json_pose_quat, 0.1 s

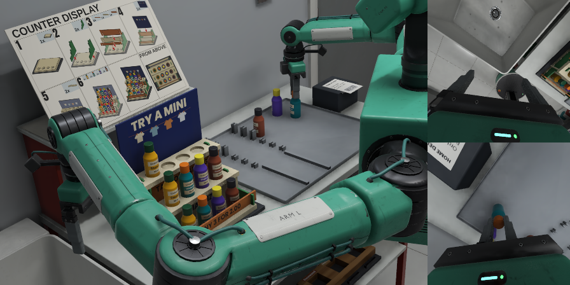R 459 -712 92, 0 0 -100, -44 90 0, 23. L 617 343 260, 0 0 -100, 0 -100 0, 110. Base. Camera 35 1181 939, 32 -83 -46, -94 -32 -8
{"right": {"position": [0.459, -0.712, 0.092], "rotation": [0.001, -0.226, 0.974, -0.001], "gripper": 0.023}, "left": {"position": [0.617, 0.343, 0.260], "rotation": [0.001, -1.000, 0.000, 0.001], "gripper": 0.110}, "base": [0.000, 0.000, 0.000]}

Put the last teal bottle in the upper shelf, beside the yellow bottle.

{"right": {"position": [0.459, -0.712, 0.104], "rotation": [0.001, -0.226, 0.974, -0.002], "gripper": 0.000}, "left": {"position": [0.617, 0.342, 0.260]}}
